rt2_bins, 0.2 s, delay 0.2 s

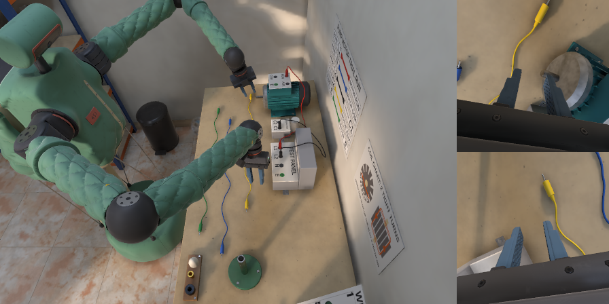R 784 -227 893, 5 -35 -93, -96 25 -14, 32. L 757 268 911, 24 5 -97, 93 26 25, 34. Base. Camera 830 -833 1842, -13 61 -78, 99 5 -13

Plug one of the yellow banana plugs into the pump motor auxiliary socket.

0 117 115 114 99 142 141 182 128 149 110 157 145 114 175 128 128 128
